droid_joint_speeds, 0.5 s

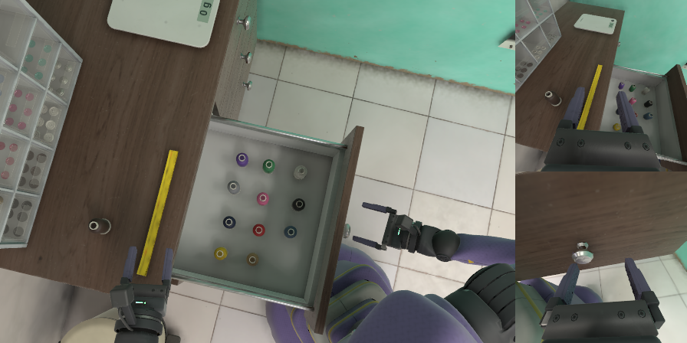R joints -28 56 -30 114 -132 -15 -25, 232 -132 74, 70 59 -39, 64 -76 0, 68. L joints 17 44 29 122 -99 77 -21, 398 252 352, 76 -51 -41, -57 -82 -6, 47. Torso joints 233. Camera 333 92 1098, 12 -8 -99, -53 -85 0

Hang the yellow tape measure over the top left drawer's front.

[-0.10, -0.08, 0.44, -0.07, 0.30, 0.08, -0.01, 0.00, 0.52, 0.10, -0.86, -0.60, -0.14, 0.14, -0.22, 0.39, 0.000]
